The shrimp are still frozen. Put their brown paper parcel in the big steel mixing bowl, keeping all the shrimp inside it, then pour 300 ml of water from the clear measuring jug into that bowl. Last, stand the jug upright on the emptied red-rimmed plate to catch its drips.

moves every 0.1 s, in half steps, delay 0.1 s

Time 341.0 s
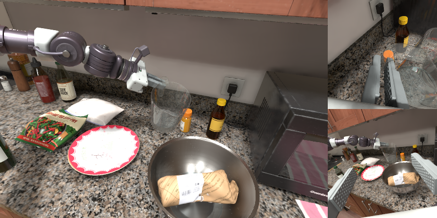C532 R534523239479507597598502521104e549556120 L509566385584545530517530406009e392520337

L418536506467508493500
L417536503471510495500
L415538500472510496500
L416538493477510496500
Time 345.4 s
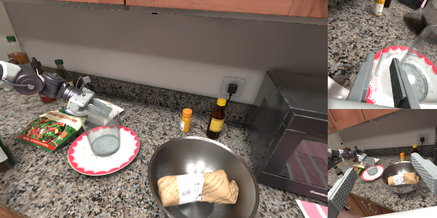C532 R534523239479507597598502521104e549556120 L459595382588547495497495400030e375527328

L452456500
L450442499
L453434498
L460432498
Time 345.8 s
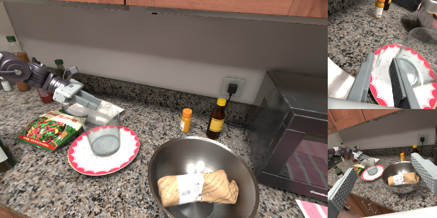C532 R534523239479507597598502521104e549556120 L449584383588547495497496400030e368525323

L469440498
L478454499
L485470498
hold
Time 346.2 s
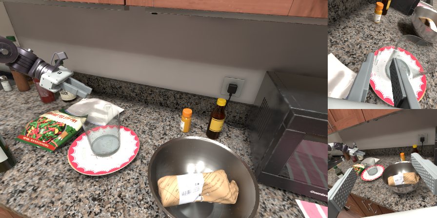C532 R534523239479507597598502521104e549556120 L443575383588547495497496400030e366523322

L499494497
hold
hold
hold
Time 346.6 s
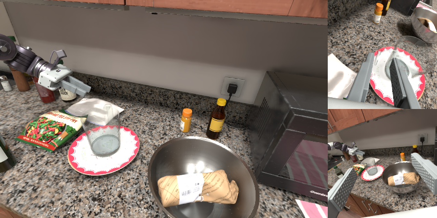C532 R534523239479507597598502521104e549556120 L443574383588547495497495400030e366522322

hold
hold
L499498497
hold
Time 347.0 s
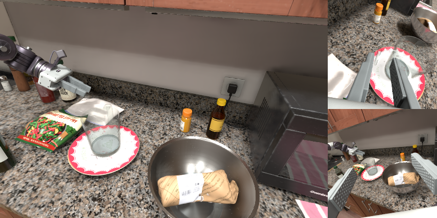C532 R534523239479507597598502521104e549556120 L443574383588547495497495400030e366522322

hold
hold
hold
hold
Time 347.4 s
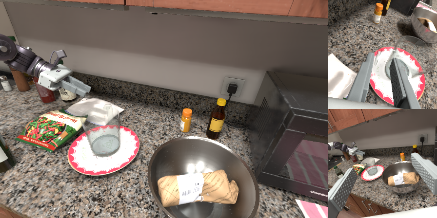C532 R534523239479507597598502521104e549556120 L443574383588547495497495400030e366522322

hold
hold
hold
hold
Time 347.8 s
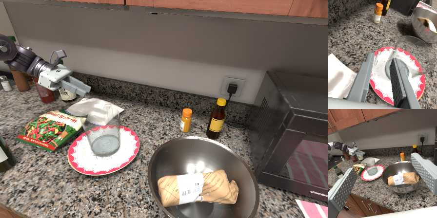C532 R534523239479507597598502521104e549556120 L443574383588547495497495400030e366522322

hold
hold
hold
hold
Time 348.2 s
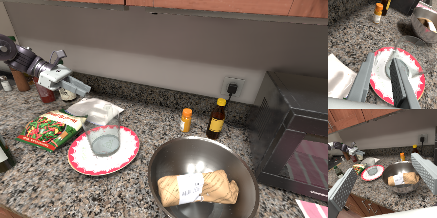C532 R534523239479507597598502521104e549556120 L443574383588547495497495400030e366522322

hold
hold
hold
hold
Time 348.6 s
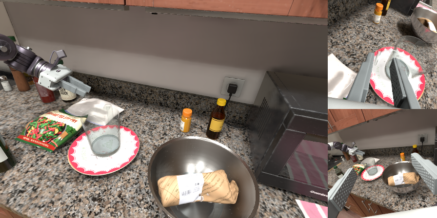C532 R534523239479507597598502521104e549556120 L443574383588547495497495400030e366522322

hold
hold
hold
hold
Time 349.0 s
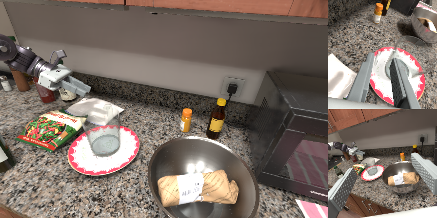C532 R534523239479507597598502521104e549556120 L443574383588547495497495400030e366522322

hold
hold
hold
hold
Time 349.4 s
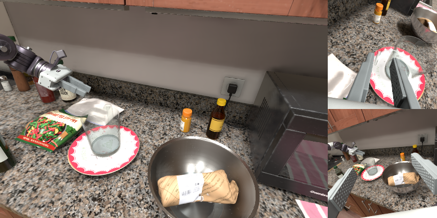C532 R534523239479507597598502521104e549556120 L443574383588547495497495400030e366522322

hold
hold
hold
hold
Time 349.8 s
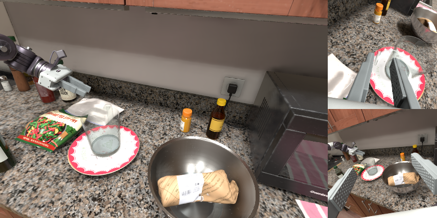C532 R534523239479507597598502521104e549556120 L443574383588547495497495400030e366522322

done
